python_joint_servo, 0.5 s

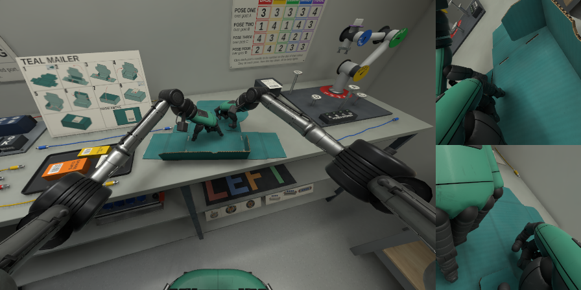R joints 76 18 -60 57 71 -51 -17, 697 -31 12, 10 9 -99, 70 70 14, 30, tips 15 16 107, 16 78 107, 6 43 74, -10 40 65, -21 39 59. L joints 60 18 -39 78 62 -76 -45, 605 41 12, 16 3 -99, -24 97 -1, 74, tips 14 14 122, 15 -107 123, 6 -44 74, -10 -40 66, -21 -39 60. Torso joints 205. Base. Head 0 36. Camera 157 0 415, 70 0 -71, 0 -100 0
right.servo_j([1.326, 0.310, -1.054, 0.996, 1.239, -0.890, -0.299])
right.gripper.move(0.030)
right.move_thumb(0.015, 0.016, 0.107)
right.move_index(0.016, 0.078, 0.107)
right.move_middle(0.006, 0.043, 0.074)
right.move_ring(-0.010, 0.040, 0.065)
right.move_little(-0.021, 0.039, 0.059)
left.servo_j([1.046, 0.322, -0.677, 1.359, 1.085, -1.328, -0.785])
left.gripper.move(0.074)
left.move_thumb(0.014, 0.014, 0.122)
left.move_index(0.015, -0.107, 0.123)
left.move_middle(0.006, -0.044, 0.074)
left.move_ring(-0.010, -0.040, 0.066)
left.move_little(-0.021, -0.039, 0.060)
torso.move(0.205)
base.move(0.000, 0.000, 0.000)
head.move(0.001, 0.621)

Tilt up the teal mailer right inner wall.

right.servo_j([1.309, 0.561, -0.951, 1.197, 1.395, -0.918, -0.393])
right.gripper.move(0.031)
right.move_thumb(0.016, 0.015, 0.107)
right.move_ring(-0.010, 0.040, 0.066)
left.servo_j([1.010, 0.326, -0.662, 1.346, 1.106, -1.288, -0.815])
left.gripper.move(0.059)
left.move_thumb(0.025, -0.003, 0.126)
left.move_index(0.015, -0.110, 0.121)
left.move_middle(0.006, -0.043, 0.075)
torso.move(0.204)
